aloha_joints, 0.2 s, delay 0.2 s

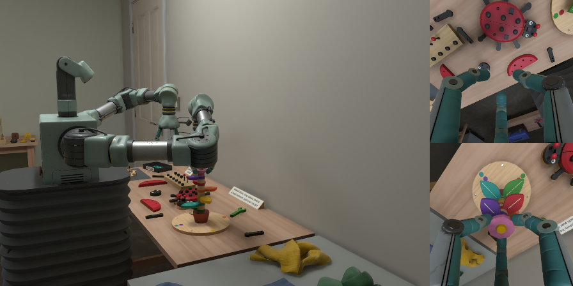R joints 88 30 -65 104 -148 151 173, 470 -139 215, 0 0 -100, 95 33 0, 35, tips 0 -25 146, 21 13 146, -23 14 146. L joints 113 40 -95 107 -109 116 -60, 454 184 246, -1 0 -100, 2 -100 0, 43, tips 0 29 146, 25 -15 146, -25 -14 146. Torso joints 313. Base. Camera -66 -1413 549, 42 89 -17, 91 -42 1
[1.973, 0.695, -1.652, 1.870, -1.902, 2.030, -1.050, 0.30, 0.000, 0.029, 0.146, 0.025, -0.015, 0.146, -0.025, -0.014, 0.146, 1.538, 0.523, -1.132, 1.820, -2.588, 2.636, 3.021, 0.25, 0.000, -0.025, 0.146, 0.021, 0.013, 0.146, -0.023, 0.014, 0.146, 0.313, 0.000, 0.000, 0.000]

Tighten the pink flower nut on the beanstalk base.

[1.973, 0.695, -1.652, 1.869, -1.902, 2.030, -1.050, 0.30, 0.000, 0.029, 0.146, 0.025, -0.015, 0.146, -0.025, -0.014, 0.146, 1.538, 0.524, -1.132, 1.820, -2.588, 2.637, 3.028, 0.28, 0.000, -0.029, 0.146, 0.024, 0.014, 0.146, -0.025, 0.015, 0.147, 0.313, 0.000, 0.000, 0.000]
